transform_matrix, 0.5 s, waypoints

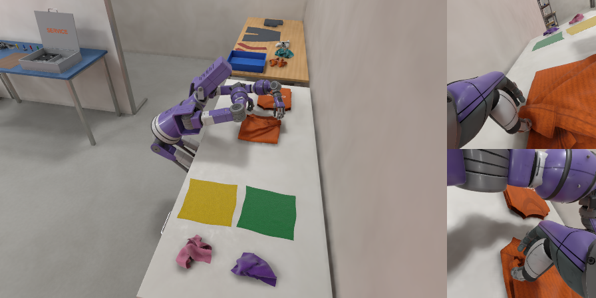R 437 177 877, -1 -12 -99, 77 64 -8, 35, tips 15 22 125, 21 72 126, 4 72 126, -12 72 122. L 670 122 881, -1 -26 -97, -44 87 -23, 35, tips 15 -22 124, 21 -72 125, 4 -72 125, -13 -72 121. Base. Camera 512 -1533 1956, -10 75 -66, 99 15 2
right matrix: -0.644 0.765 -0.005 0.437 0.760 0.639 -0.121 0.177 -0.089 -0.082 -0.993 0.877; gripper: 0.035; thumb: 0.015 0.022 0.125; index: 0.021 0.072 0.126; middle: 0.004 0.072 0.126; ring: -0.012 0.072 0.122
left matrix: -0.898 -0.441 -0.008 0.670 -0.424 0.868 -0.258 0.122 0.121 -0.228 -0.966 0.881; gripper: 0.035; thumb: 0.015 -0.022 0.124; index: 0.021 -0.072 0.125; middle: 0.004 -0.072 0.125; ring: -0.013 -0.072 0.121
base: 0.000 0.000 0.000

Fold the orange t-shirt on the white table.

right matrix: -0.661 0.750 0.000 0.437 0.749 0.660 -0.054 0.142 -0.041 -0.036 -0.999 0.918; index: 0.021 0.071 0.126
left matrix: -0.872 -0.489 0.001 0.668 -0.486 0.866 -0.115 0.102 0.056 -0.101 -0.993 0.926; thumb: 0.015 -0.021 0.124
